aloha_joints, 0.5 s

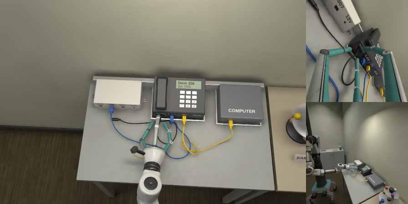R joints 8 37 -37 89 -42 -19 142, 686 -230 43, 93 16 -32, 31 -82 49, 41, tips 0 -27 199, 23 13 199, -23 13 200. Torso joints 419. Base. Camera 267 -347 1248, 38 12 -92, 29 -96 -1
[0.138, 0.641, -0.640, 1.558, -0.741, -0.333, 2.471, 0.23, 0.000, -0.027, 0.199, 0.023, 0.013, 0.199, -0.023, 0.013, 0.200, 0.419, 0.000, 0.000, 0.000]

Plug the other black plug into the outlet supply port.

[0.388, 0.979, -1.014, 1.829, -0.342, -0.440, 2.281, 0.23, 0.000, -0.027, 0.199, 0.023, 0.013, 0.199, -0.023, 0.013, 0.199, 0.419, 0.000, 0.000, 0.001]
